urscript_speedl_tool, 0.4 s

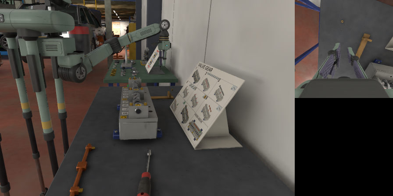R 113 210 1348, 1 100 0, 34 0 -94, 19. Base. Camera 418, 1 33 94, 100 -2 0

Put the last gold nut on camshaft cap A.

speedl(in_tool([0.000, 0.000, 0.000, 0.00, 0.00, 0.00]), a=5)
rq_move(214)
set_base([0.049, 0.073, -0.002])
